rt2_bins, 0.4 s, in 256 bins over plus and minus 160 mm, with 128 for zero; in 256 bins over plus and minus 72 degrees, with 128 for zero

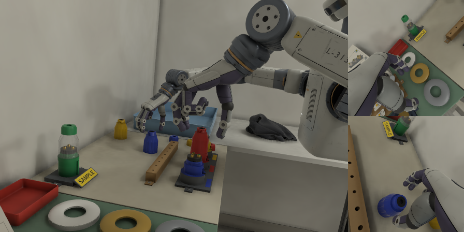R 649 -121 876, 1 0 -100, 70 71 1, 67, tips 15 6 124, 24 89 125, 6 88 126, -10 41 66, -21 39 59. L 417 387 1032, 0 0 -100, -96 26 0, 60, tips 15 -10 124, 24 -84 125, 6 -84 125, -10 -40 66, -22 -39 59. Camera 374 938 1171, 17 -96 -21, -98 -20 9

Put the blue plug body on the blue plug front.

0 127 128 98 128 128 128 112 129 137 128 128 123 128 128 123 127 128 128 127 128 129 128 128 128 128 128 128 128 97 128 128 128 128 128 128 128 128 128 128 128 128 128 128 128
